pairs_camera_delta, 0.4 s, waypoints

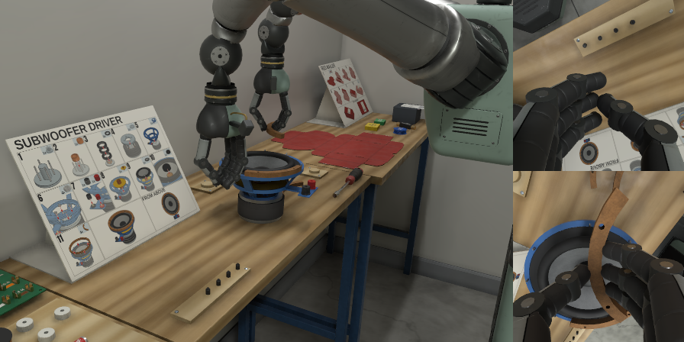R 36 -121 1304, -2 95 33, 100 0 6, 9, tips 0 -17 145, 23 12 147, 0 10 147, -23 13 147. L -70 13 967, -3 95 31, -85 14 -51, 0, tips 0 7 144, 23 -2 145, 0 -7 148, -23 -2 145. Base. Camera 1380, 3 -95 -32

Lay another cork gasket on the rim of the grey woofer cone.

R: position x=-72 y=+34 z=-68 rotation rx=+0.4 ry=-13.1 rz=-3.9 grip=-9 thumb thumb_x=+0 thumb_y=+8 thumb_z=-3 index index_x=+0 index_y=-4 index_z=-1 middle middle_x=+0 middle_y=-3 middle_z=-1 ring ring_x=+0 ring_y=-5 ring_z=-2 | L: position x=+0 y=+0 z=+0 thumb thumb_x=+0 thumb_y=-1 thumb_z=+0 index index_x=+0 index_y=+0 index_z=+0 middle middle_x=+0 middle_y=+4 middle_z=-1 ring ring_x=+0 ring_y=+0 ring_z=+0 | base forward=+0 left=+0 turn_left=+0.0
